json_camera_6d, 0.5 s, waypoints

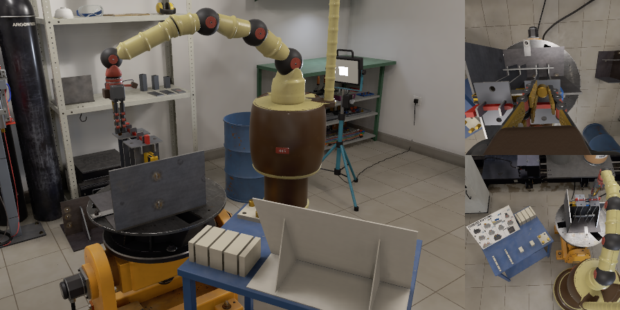R -463 -113 1764, 2 94 34, -55 -27 79, 23. Base. Camera 1439, -1 -94 -34
{"arm": {"position": [-0.463, -0.113, 1.764], "rotation": [-0.838, 0.197, -0.509, -0.545, -0.274, 0.792], "gripper": 0.023}, "base": [0.000, 0.000, 0.000]}

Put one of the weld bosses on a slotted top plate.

{"arm": {"position": [-0.463, -0.103, 1.767], "rotation": [-0.838, 0.196, -0.509, -0.545, -0.275, 0.792], "gripper": 0.000}, "base": [0.000, 0.000, 0.000]}
